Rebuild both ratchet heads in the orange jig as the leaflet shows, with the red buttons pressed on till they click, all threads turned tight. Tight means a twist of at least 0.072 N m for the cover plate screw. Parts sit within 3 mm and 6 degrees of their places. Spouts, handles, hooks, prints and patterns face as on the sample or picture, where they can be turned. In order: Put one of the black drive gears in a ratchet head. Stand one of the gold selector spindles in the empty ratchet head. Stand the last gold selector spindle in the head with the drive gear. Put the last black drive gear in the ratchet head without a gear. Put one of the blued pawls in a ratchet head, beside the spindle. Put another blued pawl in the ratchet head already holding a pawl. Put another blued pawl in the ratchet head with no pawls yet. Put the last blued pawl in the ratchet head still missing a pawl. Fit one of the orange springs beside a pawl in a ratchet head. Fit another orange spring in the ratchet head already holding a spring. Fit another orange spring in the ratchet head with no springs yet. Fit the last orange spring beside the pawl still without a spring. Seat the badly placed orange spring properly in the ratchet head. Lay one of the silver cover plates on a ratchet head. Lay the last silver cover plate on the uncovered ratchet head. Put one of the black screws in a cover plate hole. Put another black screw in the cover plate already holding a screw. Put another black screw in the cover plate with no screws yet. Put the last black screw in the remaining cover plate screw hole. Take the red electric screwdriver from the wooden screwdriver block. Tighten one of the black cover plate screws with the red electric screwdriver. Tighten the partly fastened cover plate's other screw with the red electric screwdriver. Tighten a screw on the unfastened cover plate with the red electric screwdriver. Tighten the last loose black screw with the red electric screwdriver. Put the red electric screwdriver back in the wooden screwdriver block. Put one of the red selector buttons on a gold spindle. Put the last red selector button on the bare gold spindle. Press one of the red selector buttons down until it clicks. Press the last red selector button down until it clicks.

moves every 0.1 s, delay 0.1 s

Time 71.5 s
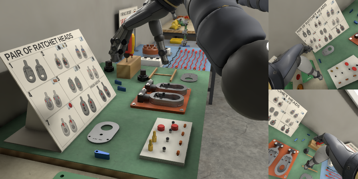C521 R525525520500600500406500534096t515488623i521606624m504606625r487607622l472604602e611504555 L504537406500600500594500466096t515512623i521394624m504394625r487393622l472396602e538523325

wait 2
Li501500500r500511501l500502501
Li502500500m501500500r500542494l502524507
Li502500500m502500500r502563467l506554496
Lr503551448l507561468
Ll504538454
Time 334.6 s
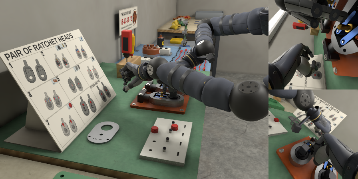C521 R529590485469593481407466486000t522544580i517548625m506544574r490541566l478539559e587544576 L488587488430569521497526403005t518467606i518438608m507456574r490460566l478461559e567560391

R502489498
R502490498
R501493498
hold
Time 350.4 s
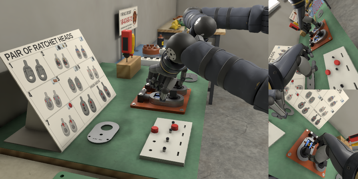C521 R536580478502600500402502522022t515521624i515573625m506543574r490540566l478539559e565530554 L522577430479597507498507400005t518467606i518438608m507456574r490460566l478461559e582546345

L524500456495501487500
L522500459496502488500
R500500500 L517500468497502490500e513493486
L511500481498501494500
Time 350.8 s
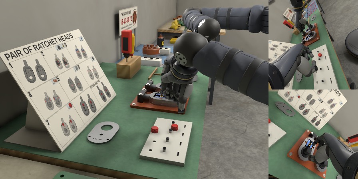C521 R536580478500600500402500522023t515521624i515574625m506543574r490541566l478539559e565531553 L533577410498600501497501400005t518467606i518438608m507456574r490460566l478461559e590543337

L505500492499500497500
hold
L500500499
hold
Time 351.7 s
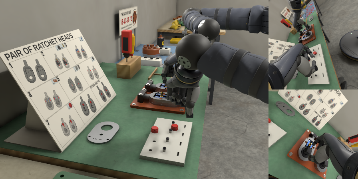C521 R536581478500600500402500521023t515521624i515574625m506543574r490541566l478539559e565531553 L534577408500600501497501400005t518467606i518438608m507456574r490460566l478461559e591543336

R500511500
R500511500
R500509500
R500506500
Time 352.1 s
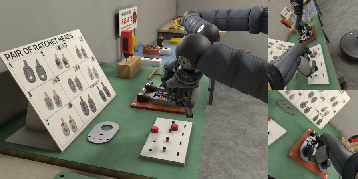C521 R536586478500600500402500521023t515521624i515574625m506543574r490541566l478539559e565534553 L534577408500600501497501400005t518467606i518438608m507456574r490460566l478461559e591543336

hold
hold
Rt500504500i500497500
Rt500505500i500496500
hold
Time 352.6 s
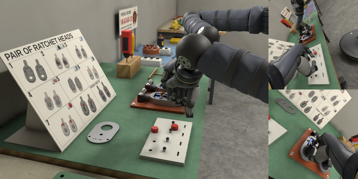C521 R536586478500600500402500521019t515523624i515572625m506543574r490541566l478539559e565534553 L534577408500600501497501400005t518467606i518438608m507456574r490460566l478461559e591543336

Rt500504500i500496500
Rt500503500
Rt500503500i500497500
Rt500504500i500496500
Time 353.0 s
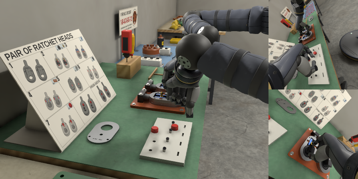C521 R536586478500600500402500521014t515527624i516568625m506543574r490541566l478539559e565534553 L534577408500600501497501400005t518467606i518438608m507456574r490460566l478461559e591543336

Rt500504500
Rt500499500i500496500
Rt500504499i500497499
Rt501512497i501489497m500500497r500500498l501500498
Rt502520494i503483494r500500497
Rt502522493i503481494m500500497l501500497
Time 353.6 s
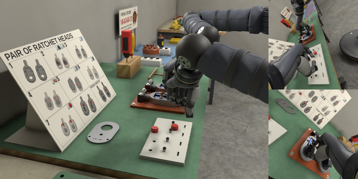C521 R536586478500600500402500521010t515529624i515565625m506544573r490541565l479539558e565534553 L534577408500600501497501400005t518467606i518438608m507456574r490460566l478461559e591543336

Rm500500497r500500497
R500500500m500500497r500500497l500500498
R500500500500501500500m500500497l500500498
R500500500500502500500i502481493m500500497r500500497l500500498
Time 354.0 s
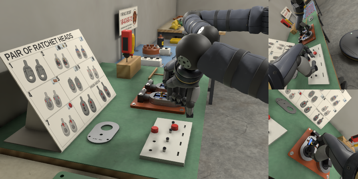C521 R536586478500600500402500521009t515530624i516564625m506544569r491540562l479540556e565534553 L534577408500600501497501400005t518467606i518438608m507456574r490460566l478461559e591543336

R500500500500504500500
R500500500500505500500m500500497r499500497l500501498
R500500500500505500500
R500500500500503500500m500500497r500501498l500501498
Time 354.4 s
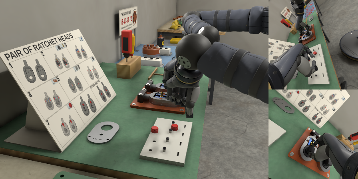C521 R536586478500600500404500527009t515530624i515564625m507544566r490540559l479540553e564535552 L534577408500600501497501400005t518467606i518438608m507456574r490460566l478461559e591543336

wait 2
Rt501511497i501490497
Rt499500500i500499500m500500501r500499500l500500501
Rt500498500i500501500
Rt500497500i500502500
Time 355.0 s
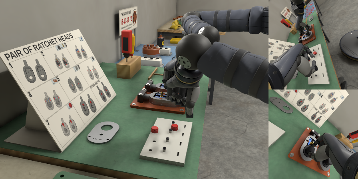C521 R536586478500600500404500529012t514528624i515566625m507544564r491540557l478541552e564535551 L534577408500600501497501400005t518467606i518438608m507456574r490460566l478461559e591543336

Rt500497500i500503500
Rt500494500i500506500m500500502r500500502l500500501
Ri500505500m500500506r500500504l500500502
Ri500503500m500500506r500499504l501497503
Rm500500506r499501505l501498503
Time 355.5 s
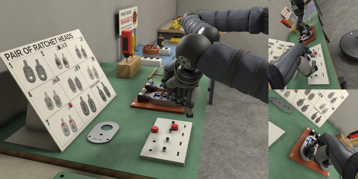C521 R536586478500600500404500529021t514522624i515572625m507543569r491540561l478540555e564535551 L534577408500600501497501400005t518467606i518438608m507456574r490460566l478461559e591543336

Rm500500504l501499503
R501497500r500501503l500500502
R501491500m500500502r500500502l500500502e499491500
R500486500l500500502e499489499
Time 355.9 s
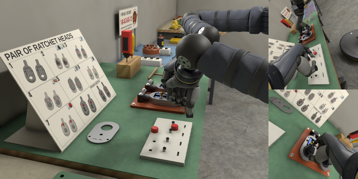C521 R536585478500600500404500529021t514521624i515572625m507543573r490541564l479539557e564533551 L534577408500600501497501400005t518467606i518438608m507456574r490460566l478461559e591543336

R500485500r500500501
R500489501
hold
R500499500
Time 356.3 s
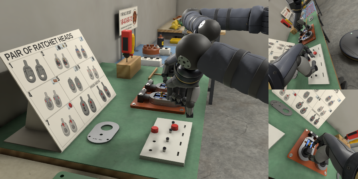C521 R536580478500600500404500529021t514521624i515572625m507543574r490541566l479539559e564531552 L534577408500600501497501400005t518467606i518438608m507456574r490460566l478461559e591543336

hold
hold
R501500504
R502500510
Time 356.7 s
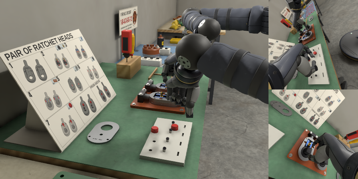C521 R536580478500600500404500529021t514521624i515572625m507543574r490541566l479539559e564531552 L534577408500600501497501400005t518467606i518438608m507456574r490460566l478461559e591543336

R505500522
R509500534
R511500543
R511500546e537497541
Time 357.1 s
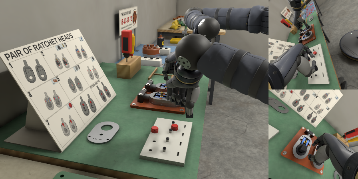C521 R539580489500600500404500529021t514521624i515572625m507543574r490541566l479539559e573531565 L534577408500600501497501400005t518467606i518438608m507456574r490460566l478461559e591543336

R511500544e540496539
R510500539e539497533
R507500526e528499522
R503500514e515499510
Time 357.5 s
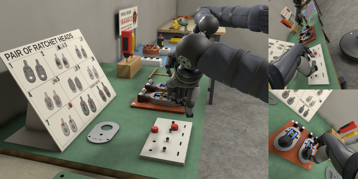C521 R543580507500600500404500529021t514521624i515572625m507543574r490541566l479539559e589530579 L534577408500600501497501400005t518467606i518438608m507456574r490460566l478461559e591542336

R501500506
R500500501
hold
hold
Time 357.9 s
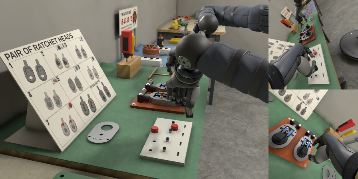C521 R543580509500600500404500529021t514521624i515572625m507543574r490541566l479539559e590530580 L534577408500600501497501400005t518467606i518438608m507456574r490460566l478461559e591542336

B500500499
B500500491
B500500475
R500500501 B500500457
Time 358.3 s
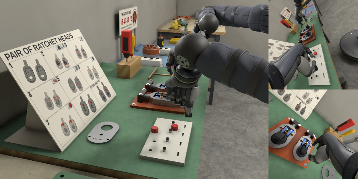C521 R545580512500600500405500532021t514521624i515572625m507543574r490541566l479539559e594530582 L533577411500600501494501400005t518467606i518438608m507456574r490460566l478461559e587542338

R501500503 L500499503499501500500 B500500444
R501500503499501500500 B500500436
L500500502 B500500432
B500500435
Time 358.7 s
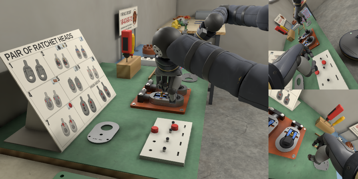C521 R559580535500600500414500551021t514521624i515572625m507543574r490541566l479539559e618530591 L526577439500600500472500404005t518467606i518438608m507456574r490460566l478461559e566542353

B500500443
B500500455
R500500499 B500500470
L500500498 B500500488
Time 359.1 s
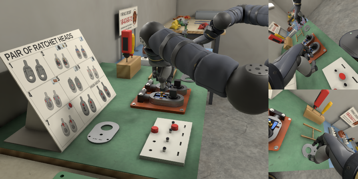C521 R570580546500600499421500561021t514521624i515572625m507543574r490541566l479539559e638530595 L525577455500600499461500408005t518467606i518438608m507456574r490460566l478461559e553542367

R499500498 L500500497
hold
hold
hold
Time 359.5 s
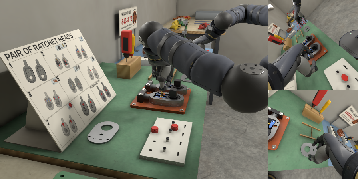C521 R569580545500600500421500561021t514521624i515572625m507543574r490541566l479539559e638530595 L525577454500600500461500408005t518467606i518438608m507456574r490460566l478461559e553542367

L500499501500499500500
hold
L500500499
hold
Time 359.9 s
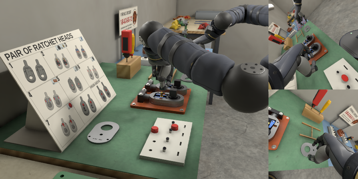C521 R569580545500600500421500561021t514521624i515572625m507543574r490541566l479539559e638530595 L525577454500600500462500408005t518467606i518438608m507456574r490460566l478461559e553542367

hold
hold
Lt500504505i499496506m499500505
Lt500515514i500483515m499496522
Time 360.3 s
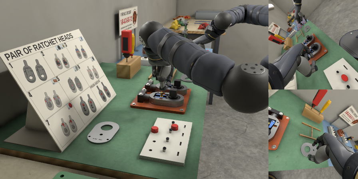C521 R569580545500600500421500561021t514521624i515572625m507543574r490541566l479539559e638530595 L525577454500600500462500408006t518468607i517437610m506457575r490460566l478461559e553542367

Lt499529517i502468516m497475542
Lt499536512i507463508m499444544
Lt499529504i505477502m499449529
Lt498516499i504491499m503461508
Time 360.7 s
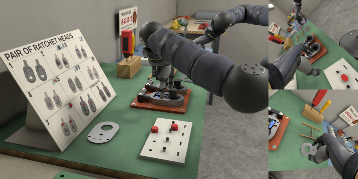C521 R569580545500600500421500561021t514521624i515572625m507543574r490541566l479539559e638530595 L525577454500600500462500408086t517505625i522398625m504410626r490460566l478461559e553542367

Lt498507498i502496499
Lm502492499
hold
Li500497499
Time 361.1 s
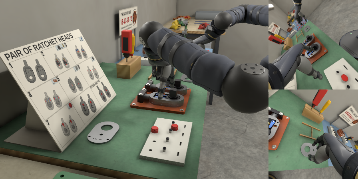C521 R569580545500600500421500561021t514521624i515572625m507543574r490541566l479539559e638530595 L525577454500600500462500408096t515512623i524396625m507394626r490460566l478461559e553542367

hold
Rt500497500i500504501m499500503
Rt500488502i501513502m499502518
Rt500476501i503522501m498521540
Rt501472499i507526499m498553546
